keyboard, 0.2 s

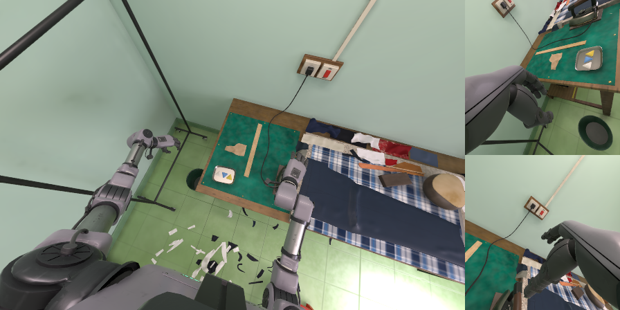R 273 711 227, 24 88 42, 44 -48 76, 96, tips 15 -12 123, 26 105 124, 5 106 125, -16 106 122, -40 102 103. L -360 869 372, 0 100 0, -87 0 -49, 38, tips 15 -21 124, 23 -73 125, 5 -75 125, -13 -75 122, -34 -76 109. Base. Camera 1107, 0 93 36, 100 0 0

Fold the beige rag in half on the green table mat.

R> a2 r53 s37 i3 e1 l1 L> a20 r1 s3 e6 thumb -1 9 1 index 0 -5 0
